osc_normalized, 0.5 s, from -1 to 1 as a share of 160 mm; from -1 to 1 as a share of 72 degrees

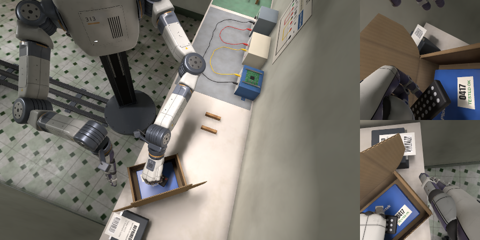R 652 -90 997, 16 69 -70, 29 -71 -64, 29, tips 56 104 74, 27 144 97, 5 153 102, -17 145 97, -40 123 85. L 721 -7 920, 27 21 -94, -61 79 0, 24, tips 15 -19 124, 15 -72 125, 6 -45 62, -10 -43 56, -22 -42 51. Base. Camera 831 -33 1720, -36 26 -90, 39 91 10

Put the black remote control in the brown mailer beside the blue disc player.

[0.000, 0.000, 0.000, 0.000, 0.000, 0.000, 0.39, 0.000, 0.000, 0.000, 0.000, 0.000, 0.000, 0.000, 0.000, 0.000, 0.000, 0.000, 0.000, 0.000, 0.000, 0.000, 0.002, 0.000, -0.170, 0.000, 0.000, 0.000, 0.82, 0.000, 0.000, 0.000, 0.000, 0.000, 0.000, 0.000, 0.000, 0.000, 0.000, 0.000, 0.000, 0.000, 0.000, 0.000, 0.000, 0.000, 0.000]
